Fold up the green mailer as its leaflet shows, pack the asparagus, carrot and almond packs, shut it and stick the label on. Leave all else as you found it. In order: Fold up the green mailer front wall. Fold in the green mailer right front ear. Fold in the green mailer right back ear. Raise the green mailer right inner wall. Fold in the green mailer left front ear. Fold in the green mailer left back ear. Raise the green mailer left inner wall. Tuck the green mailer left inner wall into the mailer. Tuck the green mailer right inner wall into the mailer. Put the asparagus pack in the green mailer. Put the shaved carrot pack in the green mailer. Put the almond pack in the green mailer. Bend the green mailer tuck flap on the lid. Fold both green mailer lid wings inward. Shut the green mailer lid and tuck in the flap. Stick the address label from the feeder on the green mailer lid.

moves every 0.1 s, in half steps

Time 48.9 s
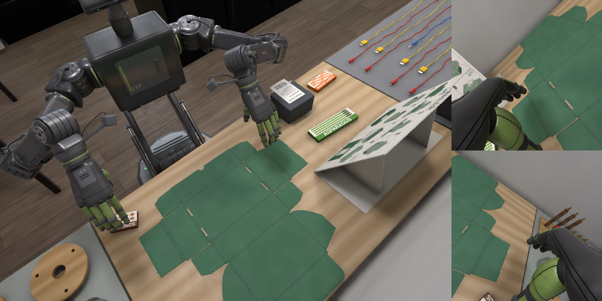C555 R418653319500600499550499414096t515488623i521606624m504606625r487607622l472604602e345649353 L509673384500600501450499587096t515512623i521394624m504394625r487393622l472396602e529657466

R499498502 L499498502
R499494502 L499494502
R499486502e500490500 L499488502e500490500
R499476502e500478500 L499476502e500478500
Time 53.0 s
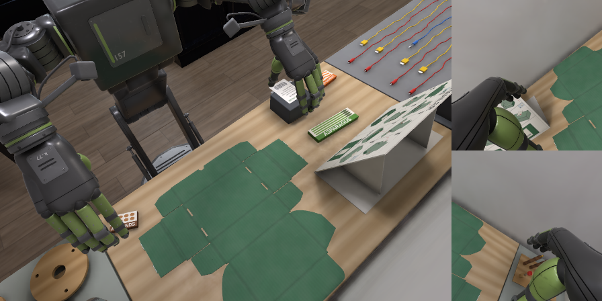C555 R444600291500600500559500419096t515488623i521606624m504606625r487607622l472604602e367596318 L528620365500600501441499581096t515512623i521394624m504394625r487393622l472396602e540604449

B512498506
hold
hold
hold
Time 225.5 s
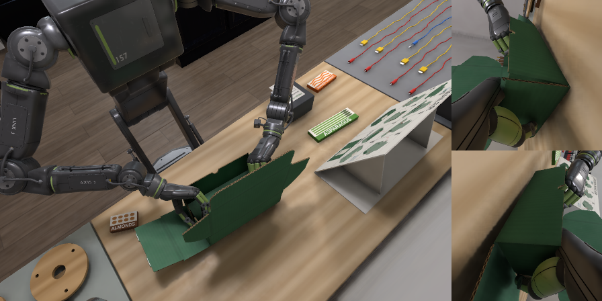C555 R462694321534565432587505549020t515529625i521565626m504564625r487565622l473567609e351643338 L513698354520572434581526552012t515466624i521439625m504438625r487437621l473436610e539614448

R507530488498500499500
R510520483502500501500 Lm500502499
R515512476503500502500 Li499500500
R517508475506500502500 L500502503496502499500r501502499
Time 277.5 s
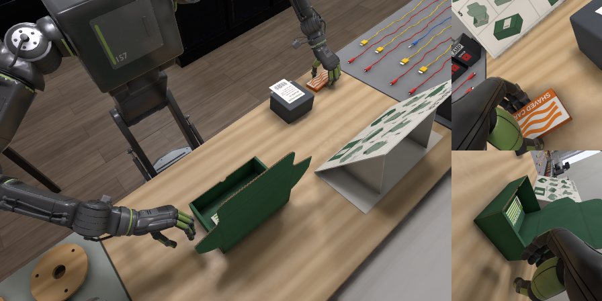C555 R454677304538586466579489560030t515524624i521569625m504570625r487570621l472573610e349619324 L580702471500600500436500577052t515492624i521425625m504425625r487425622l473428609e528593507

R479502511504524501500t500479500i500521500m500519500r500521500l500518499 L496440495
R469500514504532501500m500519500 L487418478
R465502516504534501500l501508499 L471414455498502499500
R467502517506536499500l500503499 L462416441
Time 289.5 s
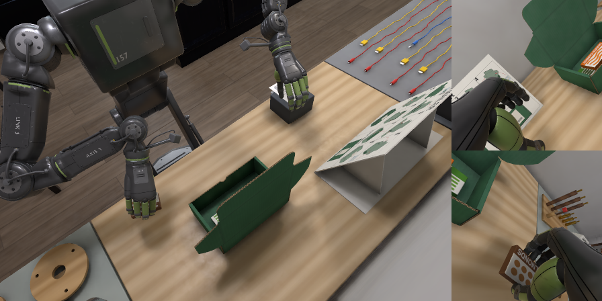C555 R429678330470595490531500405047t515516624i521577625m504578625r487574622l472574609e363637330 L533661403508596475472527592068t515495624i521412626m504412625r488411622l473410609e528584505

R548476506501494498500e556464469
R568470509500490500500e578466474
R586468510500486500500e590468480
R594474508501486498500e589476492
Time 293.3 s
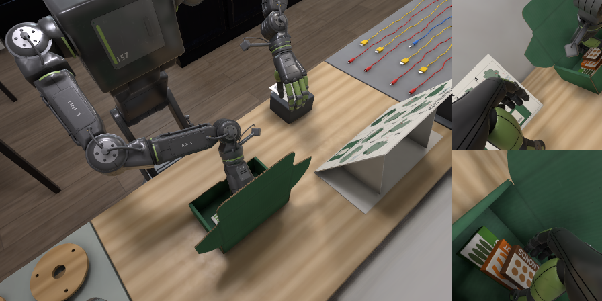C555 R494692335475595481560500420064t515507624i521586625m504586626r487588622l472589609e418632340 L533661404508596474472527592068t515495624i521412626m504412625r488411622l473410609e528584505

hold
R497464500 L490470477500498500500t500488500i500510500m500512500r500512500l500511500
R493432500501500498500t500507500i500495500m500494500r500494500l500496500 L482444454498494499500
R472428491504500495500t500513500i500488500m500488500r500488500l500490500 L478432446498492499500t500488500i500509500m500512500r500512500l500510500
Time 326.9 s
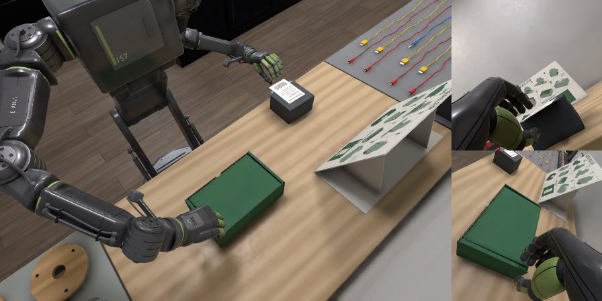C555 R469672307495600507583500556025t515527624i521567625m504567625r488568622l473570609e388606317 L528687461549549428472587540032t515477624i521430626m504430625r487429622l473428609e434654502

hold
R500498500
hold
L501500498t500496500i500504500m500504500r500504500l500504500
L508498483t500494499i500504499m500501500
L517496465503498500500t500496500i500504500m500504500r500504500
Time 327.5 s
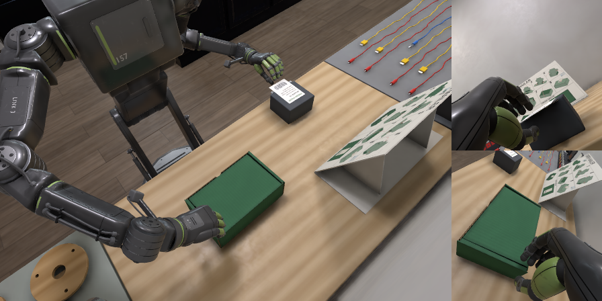C555 R469672307495600507583500556025t515527624i521567625m504567625r488568622l473570609e388606317 L530687459549549428472587541025t515473624i521434625m504432625r487433622l473431609e435654502

L523498460t500494499i500504499m500501500
L522498464t500498500i500503500m500504500r500505500l500504500
L513496480t500497500i500505500m500505500r500506500l500505500e511502498
L504496495r500506500
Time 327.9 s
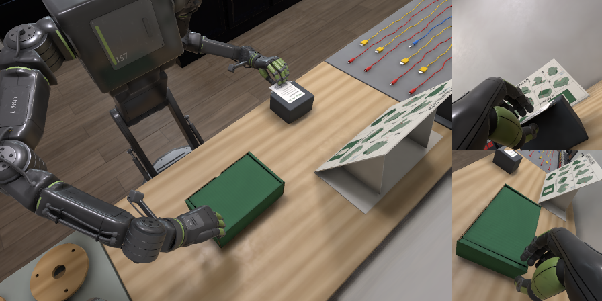C555 R470672307495600507583500556025t515527624i521567625m504567625r488568622l473570609e388606317 L533687452550550429472587541017t515469624i521438625m504436625r487438622l473435609e437656500

L500496503t500497500i500504500m500505500r500506500l500505500
L499496502t500497500i500505500m500505500r500506500l500504500
L499494502t500497500m500505500r500506500l500504500
Lt500497500i500505500m500505500r500506500l500504500
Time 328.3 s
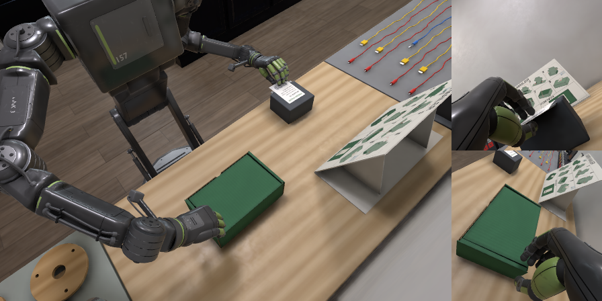C555 R469672307495600507583500556025t515527624i521567625m504567625r488568622l473570609e388606317 L534687453550550429472587541008t515466624i521443625m504442625r487445622l473440609e437656500

L499496502t500497500i500505500m500505500r500505500l500504500
Lt500497500i500505500m500505500l500504500
Lt500496500i500505500m500505500l500505500
Li500502500
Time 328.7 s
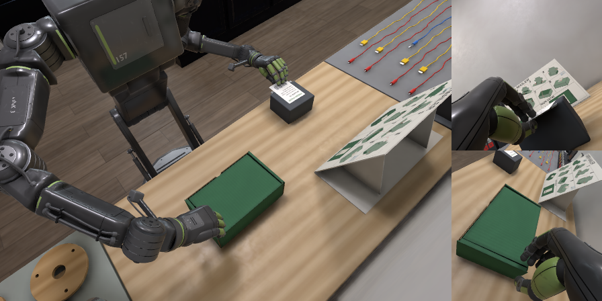C555 R469672307495600507583500556025t515527624i521567625m504567625r488568622l473570609e388606317 L533686453550550429472587541001t515464624i521447626m504447626r487449622l473445609e437656500

L498496499t500496498i499503498m500501499r500504499l500506500
L501486496t501488496i499507497m500502498
L503472492t502481492i499511495m500504497
L506460492t502481493m500504498r501503499
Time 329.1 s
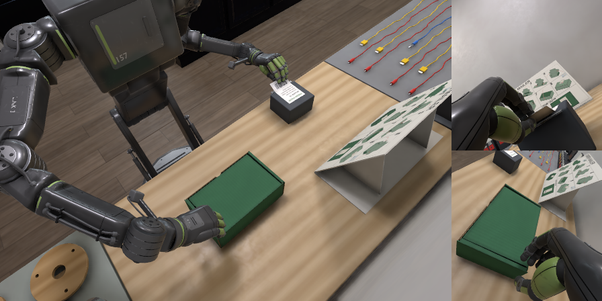C555 R469672307495600507583500556025t515527624i521567625m504567625r488568622l473570609e388606317 L534682452550550429472587541000t515460623i521449625m504449624r487451622l473450609e437655501

L504452491i499510496m500505498r501504498l500501500
L500446497e493482522
L494438508i499512495m501506497
L488436516
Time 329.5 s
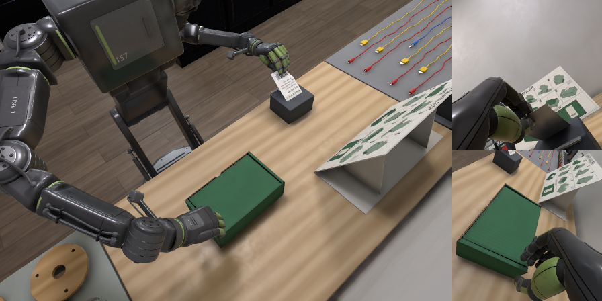C555 R469672307495600507583500556025t515527624i521567625m504567625r488568622l473570609e388606317 L534670452550550429472586541000t515459623i521449625m504448625r488454620l473451609e435651505

L487442518
L492466511
L495488504
hold
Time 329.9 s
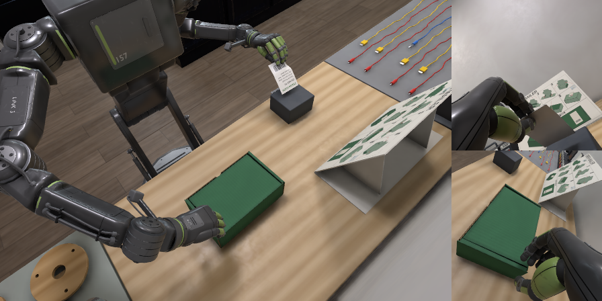C555 R469672307495600507583500556025t515527624i521567625m504567625r488568622l473570609e388606317 L532664454550550429471587541000t516459623i522450625m505448625r488454620l473451609e432648508

hold
L488486473e491494498
L475472443e484484505
L467464425500498500500e481482508
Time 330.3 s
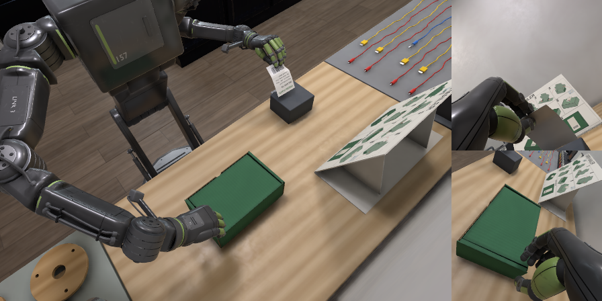C555 R469672307495600507583500556025t515527624i521567625m504567625r488568622l473570609e388606317 L529660445550550429471587541000t516459623i522450625m505448625r488454620l473451609e430646508

L462462414e484484508
L462464411498498499500e490492500
L465468411498498499500e498504493
L469474409m500507496e508516489
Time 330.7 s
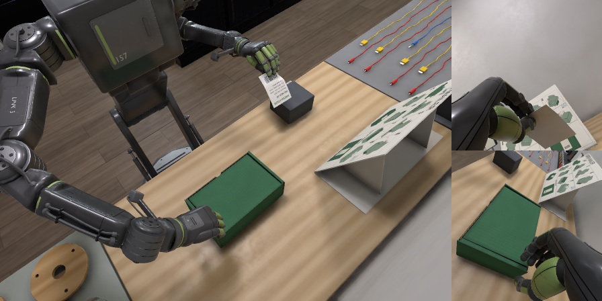C555 R469672307495600507583500556025t515527624i521567625m504567625r488568622l473570609e388606317 L521653425552549430471587540000t516459623i522450625m505448625r488454620l473451609e428645508

L471480405498498499500e521524489
L474488402e535532487
L477492402
L478496400500500500500
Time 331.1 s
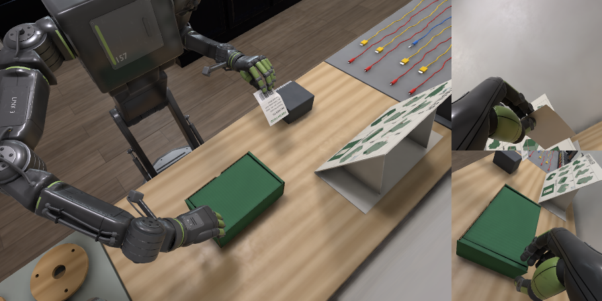C555 R469672307495600507583500556025t515527624i521567625m504567625r488568622l473570609e388606317 L516651403553549430471587539000t516459623i522450625m504449625r488454620l473451609e436652505

L478498400500498500500
L478498403e555552447
L478498403497500500500e554550435
L476498399497500500500e566544432
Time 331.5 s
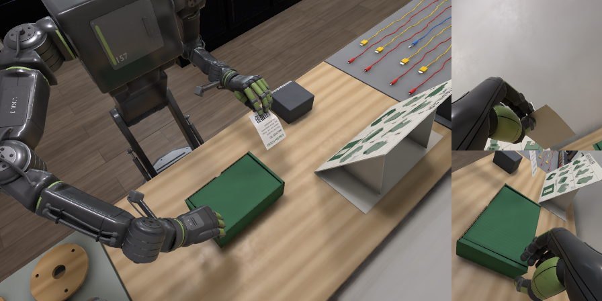C555 R469672307495600507583500556025t515527624i521567625m504567625r488568622l473570609e388606317 L511651380554548431471588538000t516459623i522450625m504449625r488454620l473451609e448663494

L475498401500498500500e573538427
L471504405500498500500e562532424
L463510409e551526423
L452516414e541518426
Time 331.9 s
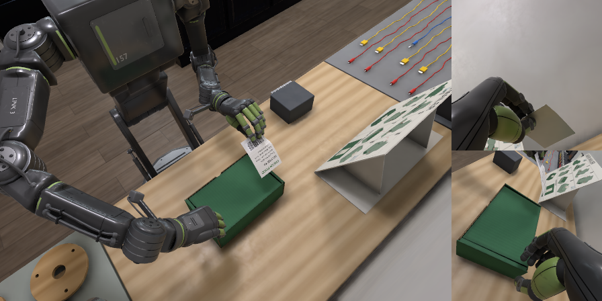C555 R469672307495600507583500556025t515527624i521567625m504567625r488568622l473570609e388606317 L504652359555548431471588538000t516459623i522450625m504449625r488454620l473451609e462670477

L442524421500498500500e537510428
L432532431e535506434
L429536441e527502438
L438534453499500502500e505502446
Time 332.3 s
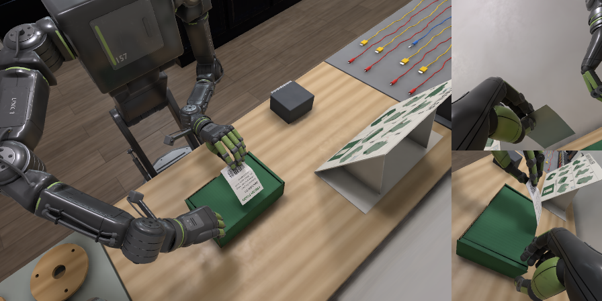C555 R469672307495600507583500556025t515527624i521567625m504567625r488568622l473570609e388606317 L489660344556547432471588537000t516459623i522450625m504449625r488454620l473451609e469672462

L449526464e484500458
L472514481500500500500e485500476
L491502496500500500500
hold
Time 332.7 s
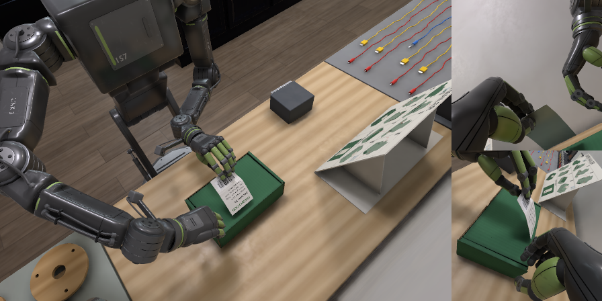C555 R469672307496600507583500556025t515527624i521567625m504567625r488568622l473570609e388606317 L484663340557547432470588536000t516459623i522450625m504449625r488454620l473451609e466672456

L502498504
hold
R500498503
Lt502484494i497512495m501508496
L502500504
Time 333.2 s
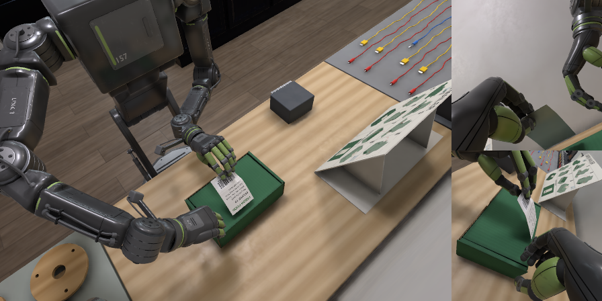C555 R469672307495600507583500556025t515527624i521567625m504567625r488568622l473570609e388606317 L484663340556547432470588536000t516459623i522449625m504449624r488454620l473451609e466672456

hold
hold
hold
L498498506502504497500
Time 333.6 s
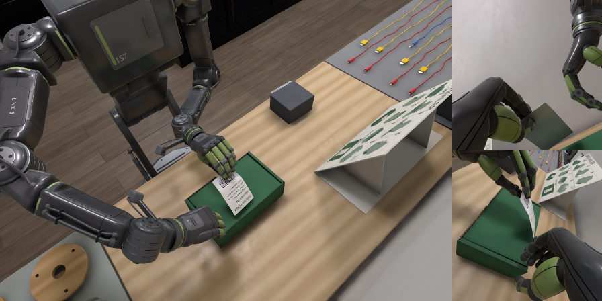C555 R469672307495600507583500556025t515527624i521567625m504567625r488568622l473570609e388606317 L484663340556547432470588536000t515460623i518449625m505450624r488454620l473451609e466672457

L496500509504510495500
L496502509504512495500
L497504508504508495500
L494516508502504497500
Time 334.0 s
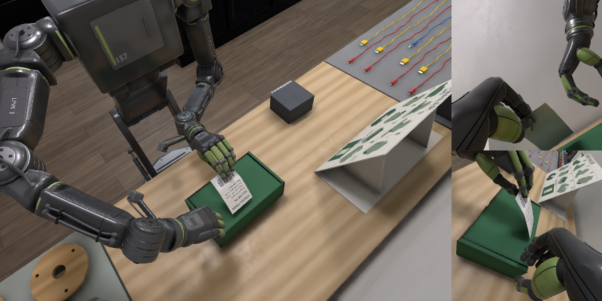C555 R469672307495600507583500556025t515527624i521567625m504567625r488568622l473570609e388606317 L483664342553547430476588541000t515460623i518449625m505450624r488454620l473451609e469672460

R504498505 L492530511501502498500
R520502523 L491536516
R541506546e532498504 L490534517
R556508562 L488534516
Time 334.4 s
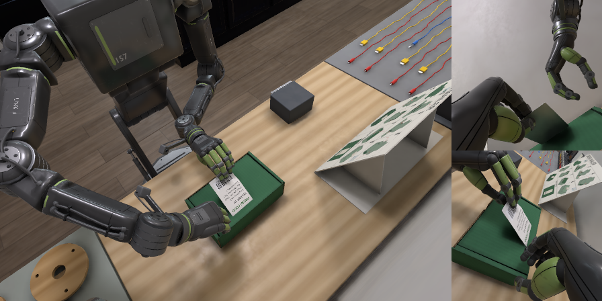C555 R474673312495600508583500556025t515527624i521567625m504567625r488568622l473570609e391606317 L481671344553547430478588542000t515460623i518449625m505450624r488454620l473451609e470672463

R564508568 L490534517
R564508568 L490534517
R559510565500498500500 L489532514
R543518550 L494520508
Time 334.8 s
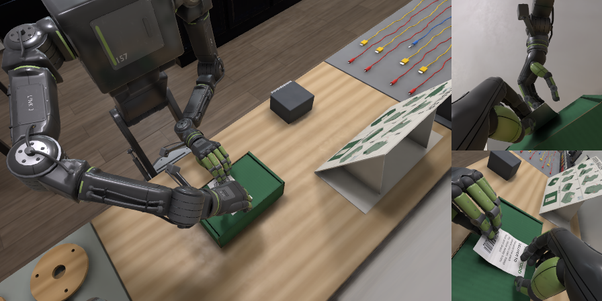C555 R488675326495600508582500557025t515527624i521567625m504567625r488568622l473570609e402608321 L479679347553547429477588542000t515460623i518449625m505450624r488454620l473451609e470672465

R526524532e528510513 L498506503
R510528517
R500528507498500499500 L499496502t502488496i501511496m500504498
R496520502 L498492503t501496499i501503499m500501499
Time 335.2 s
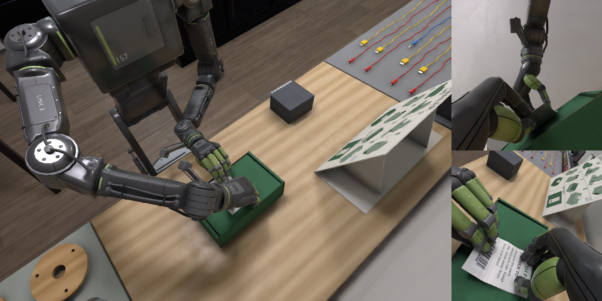C555 R492681331496600507582499557025t515526624i521567625m504565624r488568622l473570609e405611323 L478680348553547429477588542000t515460623i519449625m505450624r488454620l473451609e470672465

Rm500502501 L495490506t500501500i500499500m500499500r500499500l500499500
L491490508t500503500i499496500m500497500r500496500l500496500
Rm499503502 L488492513t500504499i499494500m500495500r500494500l500495500
L484492518t500514499i499482501m500489500r499480501l499482501e500498513
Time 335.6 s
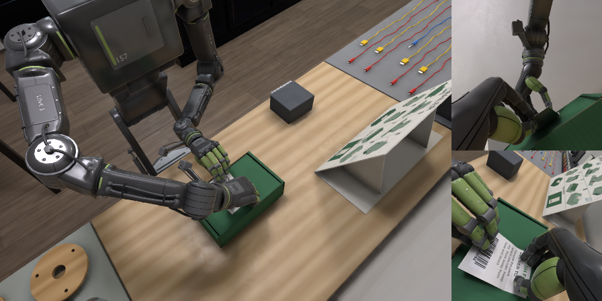C555 R492681331496600507582499557024t517527624i521567625m505565624r488568622l473570609e405611323 L478679349553547430477588542004t515466625i518446625m505447624r488451620l473448609e469672466

Rt499502500i500499500m499502502 L483492520t499514499i501484501m500488501r500482501l499486500
R494512501t499505499i500496499m500501501r500497500l500497500 Lt499514499i501489500m499492500l500490500
Rt498498500i500501500m500502501r500499500l500500501 Lt499509499m499492501r500493501l501493499
Rt498496501i500501500m500503501 Li502500499l500495500
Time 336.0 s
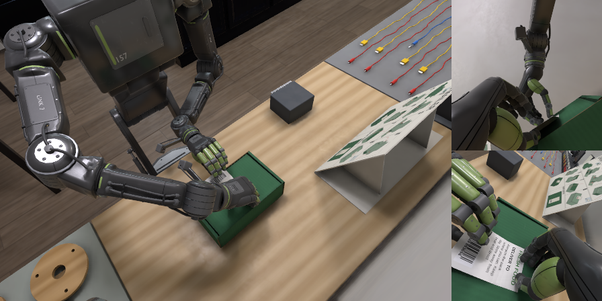C555 R492681331496600507582499557018t516531623i521564625m504564624r488566622l473568609e406611323 L475678351553547429477588541032t515481623i519432626m504436624r488433621l473433609e469672468

Rm500504502r500501500l500501500 Lt500503500
R493506500t498494502i500502501r500502500 Lt500502501i501505500m500504500r500505500l500505500
R493488500t498493502m500505503 L498500503t500500501l500505500
R491468496t498493502m500505503 L498502503t500500501r500505500l500505500
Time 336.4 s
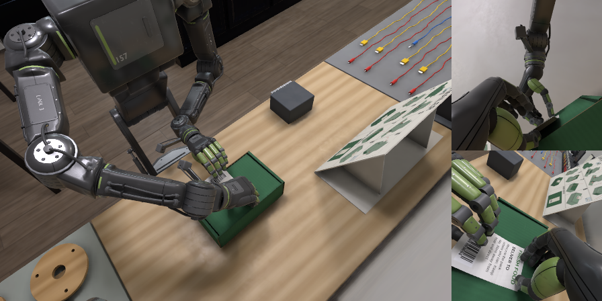C555 R491681331495600507582500557026t515527625i521567626m504567625r488568622l473569609e405610323 L475678351553547429477588542030t515480623i521435626m504435625r487435622l473434609e469672468

R477460480t500498500m500502501 Li500505500m500505500r500505500l500505500
R461468463t501501499m500499499 L499502502t500501501i500505500m500504500r500505500l500505500
R452480451t501503499i500499500m500498499r500499500e461486485 L497502500i500506500m500504500r500505500l500506500
R449486449m500498499e462490487 L497502500i500506500m500505500r500505500l500505500
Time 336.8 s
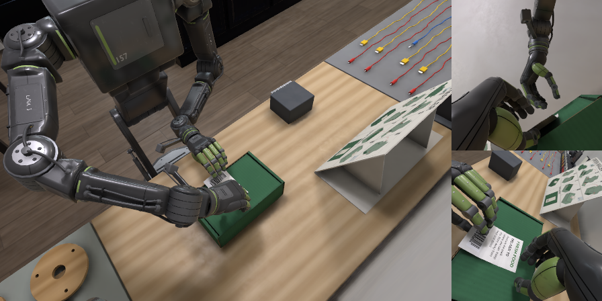C555 R484674323495600507582500557027t515526624i521567626m504568626r488568622l473569609e398607319 L475678351553547430477588542022t514478624i521441626m504440625r487441622l473440609e469672468

R447490445e461494488 L499502502i500506499r500505500l500505500
R447490447 L499504502i500506500m500505500r500506500l500506500
R450488450 Li500505500m500505500r500505500
R457490457 L499504502m500505500
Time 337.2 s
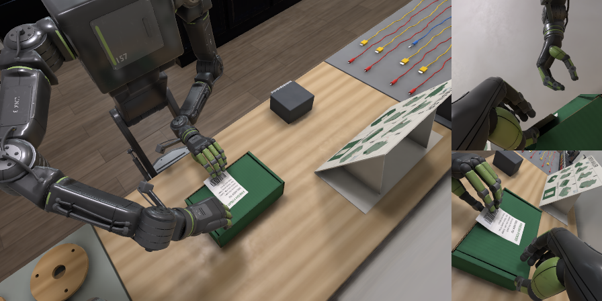C555 R472672311496600507582500557025t515527624i521567626m504567625r488567622l473569609e389606317 L475679351553547430477588542014t514476624i521447626m504446625r487447622l472446610e469672468

R474496475 L497504500t501497500i500502499m500499500r500504500l500503500
Lt502492499i500503498m500499499
L504488495t503488498i500504498m500500499
L510472490t503487497i500505498m500502499
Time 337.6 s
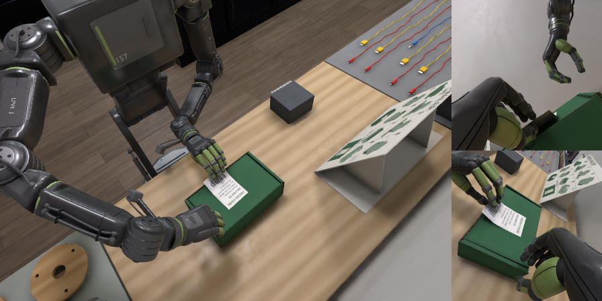C555 R469672308495600507582500557025t515527624i521566626m504567625r488567622l473569609e387606317 L475679351553547430477588542005t514469623i521452624m504447625r487451622l472449610e469672468

L514462485t502489498i500505499m500504499r500502500l500501500
L515460484t501492498i499507498m500504499l500502500
L516462482i499509497
L518462483t501492498i499509496m500503500
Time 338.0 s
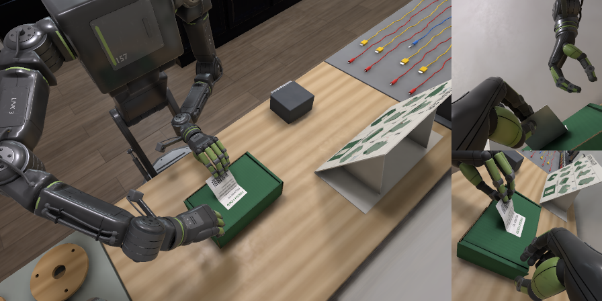C555 R469672308495600507582500557025t515527624i521566626m504567625r488567622l473569609e387606317 L478671347553547430477588542000t515465623i521452625m504451623r487453622l472451610e468672465

L516464482
R500496503 L516466482m500503499
L516468485i499506498
L515472486m500504498e509498482
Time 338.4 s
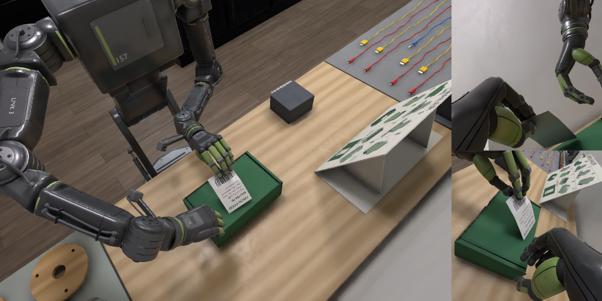C555 R469672308495600507582500557025t515527624i521567626m504567625r488567622l473569609e387606317 L482664342553547430477588542000t515464623i521454624m504451624r487453622l473451610e468672461

L509482492t501490497i499507497
L503492500m501505499
hold
hold
